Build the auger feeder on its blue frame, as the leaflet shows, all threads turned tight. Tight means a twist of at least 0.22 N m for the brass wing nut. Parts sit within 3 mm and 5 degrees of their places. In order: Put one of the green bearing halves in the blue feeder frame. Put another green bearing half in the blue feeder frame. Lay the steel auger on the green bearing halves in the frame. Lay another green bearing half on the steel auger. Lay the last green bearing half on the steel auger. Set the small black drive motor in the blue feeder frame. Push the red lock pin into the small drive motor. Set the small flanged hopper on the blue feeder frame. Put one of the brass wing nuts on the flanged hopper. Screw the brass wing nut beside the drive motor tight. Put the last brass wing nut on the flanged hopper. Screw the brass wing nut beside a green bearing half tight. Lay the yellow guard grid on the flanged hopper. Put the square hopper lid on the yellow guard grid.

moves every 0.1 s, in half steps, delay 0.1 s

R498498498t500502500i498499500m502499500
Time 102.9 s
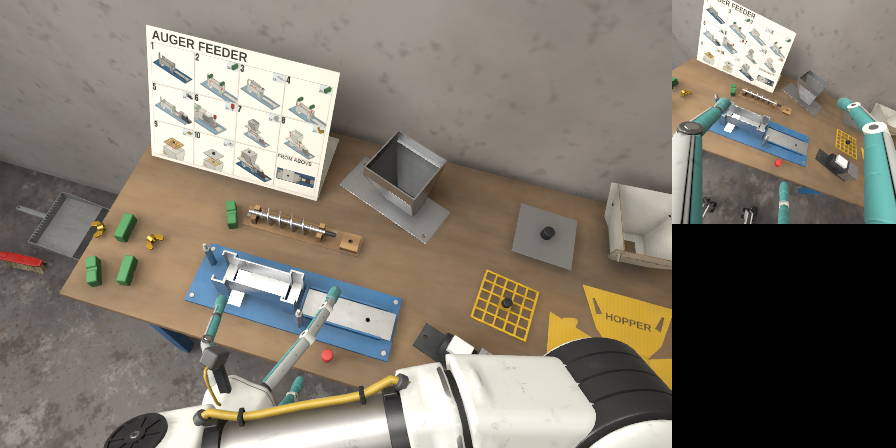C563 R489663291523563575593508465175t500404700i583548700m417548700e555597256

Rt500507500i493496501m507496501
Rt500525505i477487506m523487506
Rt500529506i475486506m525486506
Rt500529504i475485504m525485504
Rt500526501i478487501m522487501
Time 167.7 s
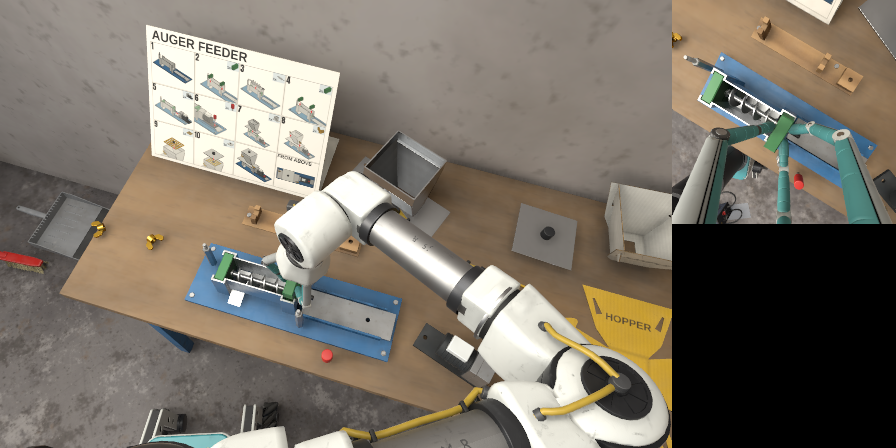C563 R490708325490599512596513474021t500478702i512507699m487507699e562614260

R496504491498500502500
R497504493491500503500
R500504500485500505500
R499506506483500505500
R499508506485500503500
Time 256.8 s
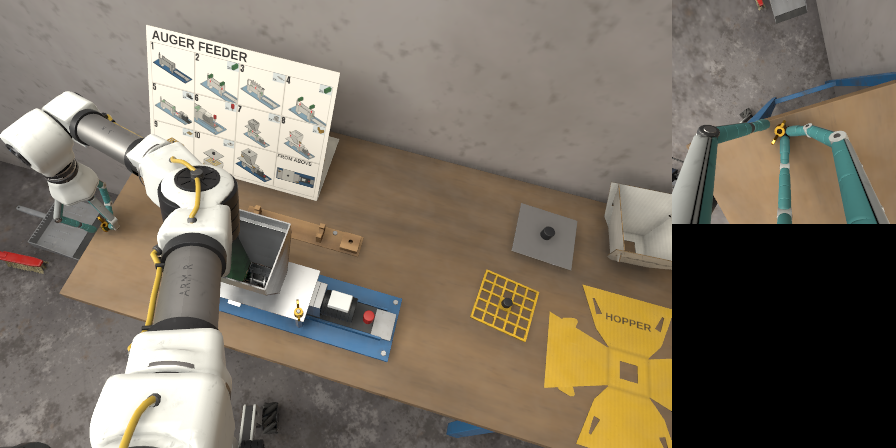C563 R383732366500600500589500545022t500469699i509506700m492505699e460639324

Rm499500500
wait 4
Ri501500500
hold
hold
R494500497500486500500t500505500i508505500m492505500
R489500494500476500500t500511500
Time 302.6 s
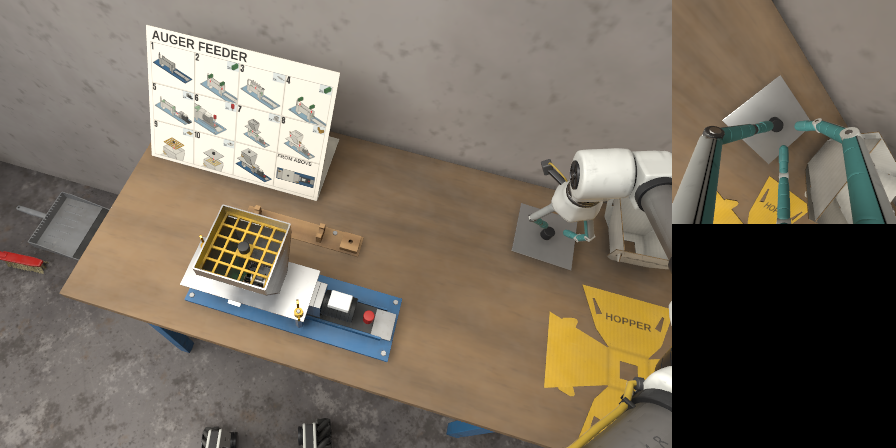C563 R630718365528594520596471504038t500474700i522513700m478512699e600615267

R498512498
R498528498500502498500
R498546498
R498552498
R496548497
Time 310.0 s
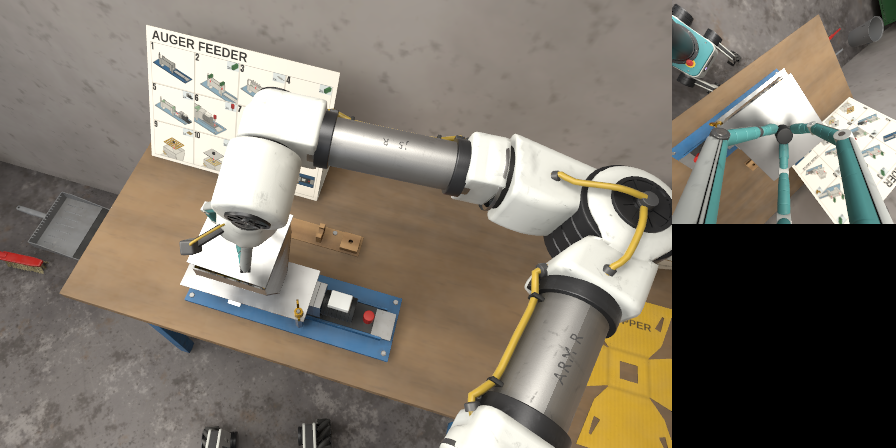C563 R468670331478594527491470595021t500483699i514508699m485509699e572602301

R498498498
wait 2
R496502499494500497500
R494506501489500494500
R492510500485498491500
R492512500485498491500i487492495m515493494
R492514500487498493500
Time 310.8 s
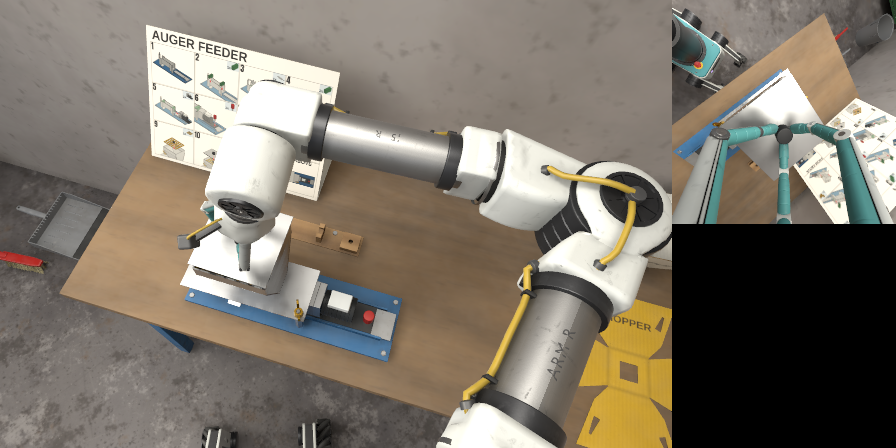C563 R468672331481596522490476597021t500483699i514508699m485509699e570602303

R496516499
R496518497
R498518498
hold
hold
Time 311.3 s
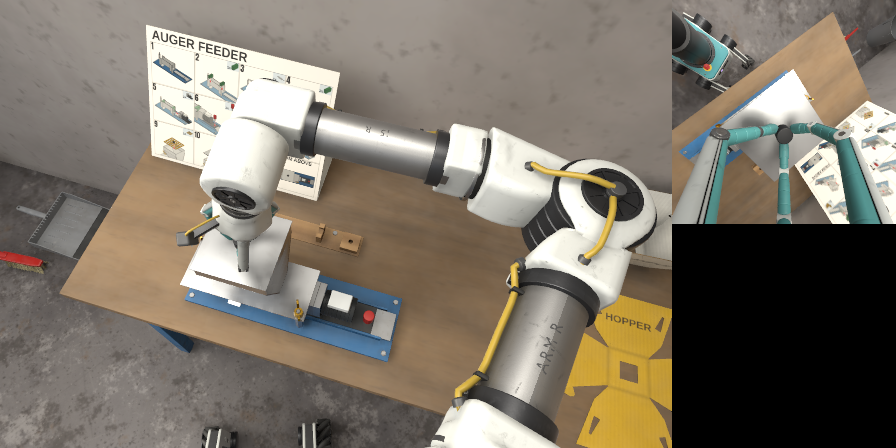C563 R468676331483597517488481598021t500483699i514508699m485509699e567604304

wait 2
R496498497t500508497i490494496m510494496
Rt500503499i496498499m504498499
Rt500499500i501500500m499500500
Rt500499500i501501500m499501500
R498498498t500498500i502501500m499501500
Rt500498500i502501500m498501500
Rt500495500i505503500m496503500
Rt500492500i508504500m493504500
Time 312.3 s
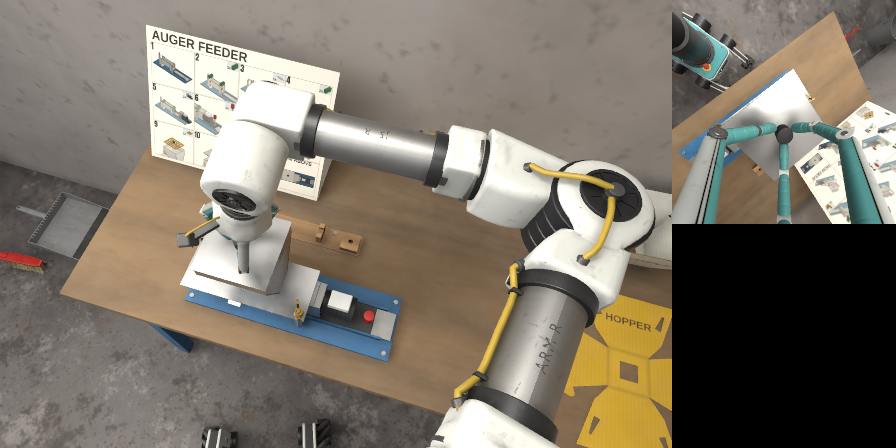C563 R468676331483597517488481597028t500480699i517510700m482510699e567604304

Rt500493500
hold
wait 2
R498494498
R498484498
R498468498
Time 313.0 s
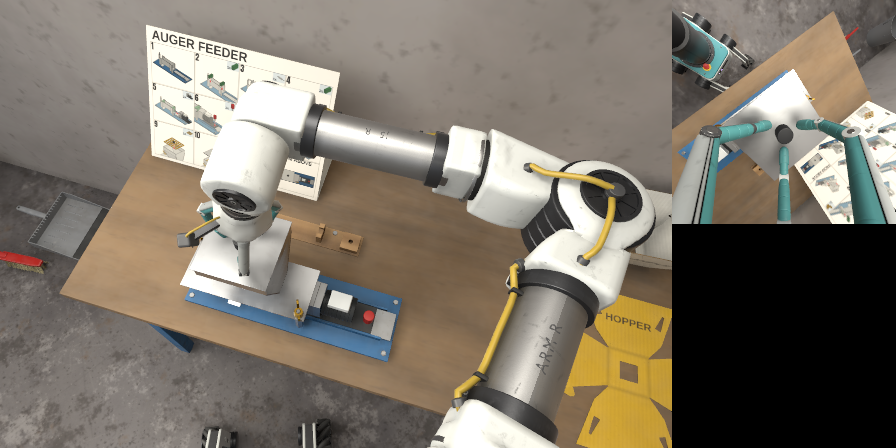C563 R468676331483597517488481597044t500472699i525514700m476514699e567604304

R496450497
R496436497
R496434497e500466498
R498442498e503468496
R498460498
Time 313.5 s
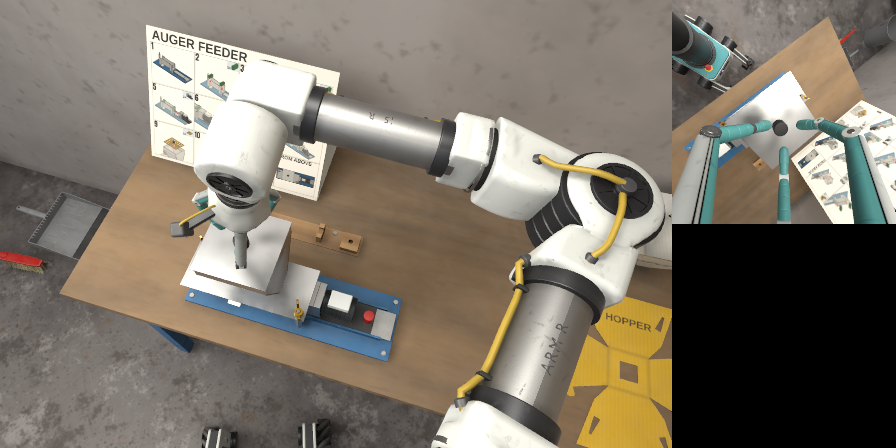C563 R468668331483597517488481597044t500472699i525514700m476514699e567600304

R498478498
hold
hold
hold
hold
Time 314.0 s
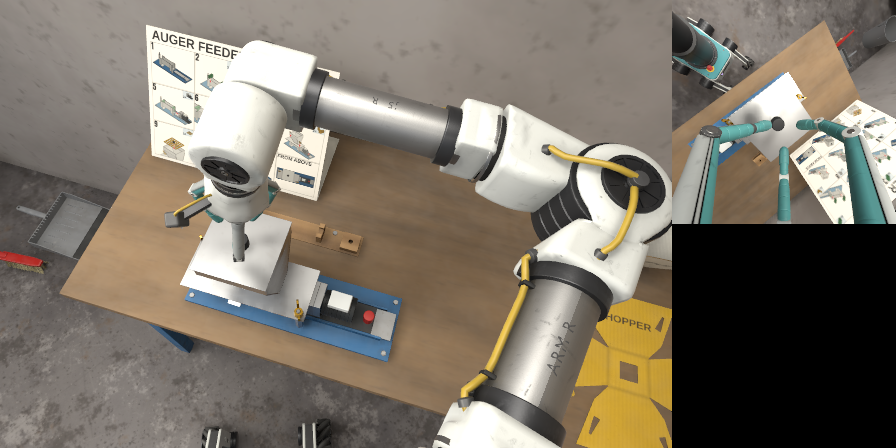C563 R468663331483597517488481597044t500472699i525514700m476514699e567597304

R501478494t500494500i505503500m495503500
R508460489t500492500i507504500m493504500
R534452474
R561460459
R586468445
R598474437
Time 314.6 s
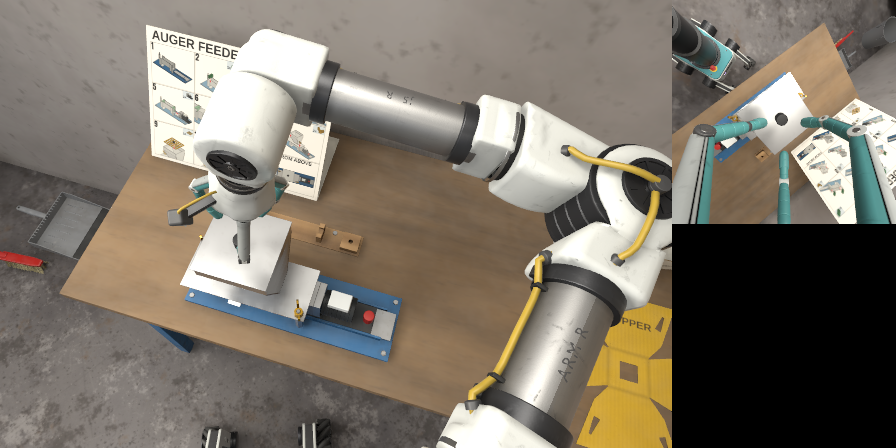C563 R472657328483597517488481597059t500464699i531518700m469518699e571595301

R600476434
R600478434
R600480436498500498500
R596480437
R584482443
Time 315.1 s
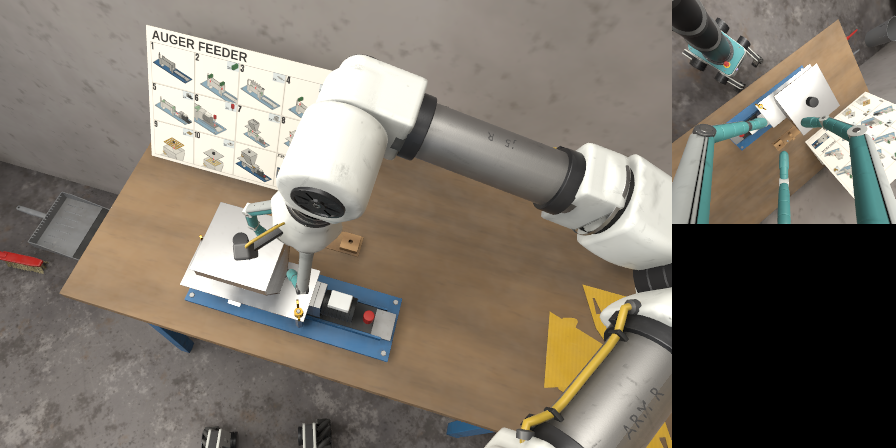C563 R492653316483597518488480597059t500464699i531518700m469518699e589595284

R566486454
R543490470
hold
hold
hold
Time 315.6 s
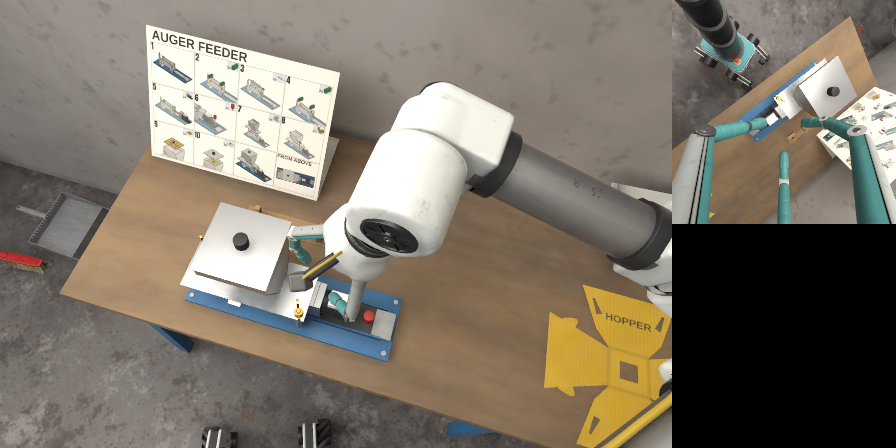C563 R505650308483597517488481597059t500464699i531518700m469518699e599596270

hold
hold
hold
hold
hold
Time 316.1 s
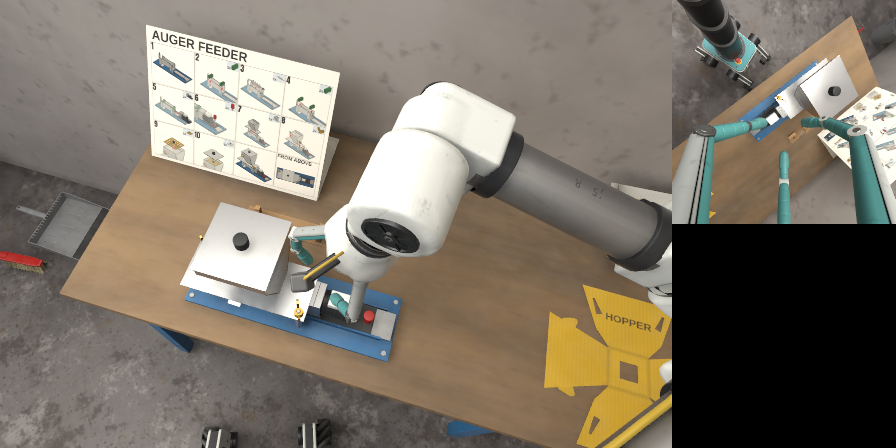C563 R505650308484597517488481598059t500464699i531518700m469518699e599596270

hold
hold
hold
hold
hold
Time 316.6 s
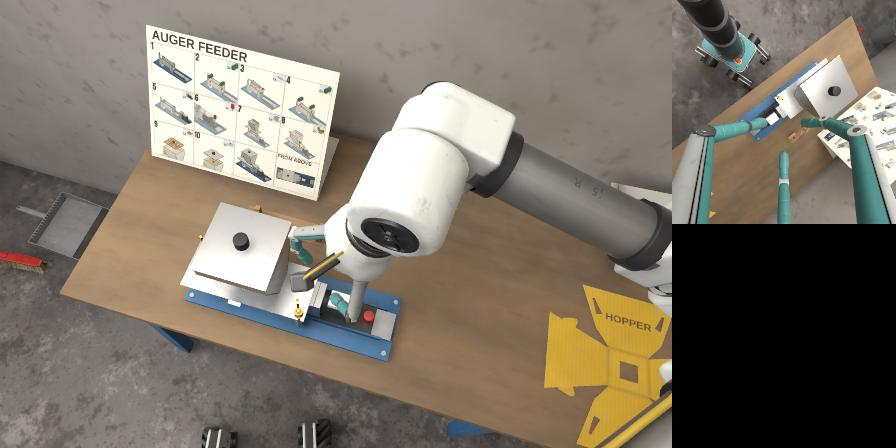C563 R505650308484597517488481598059t500464699i531518700m469518699e599596270

done
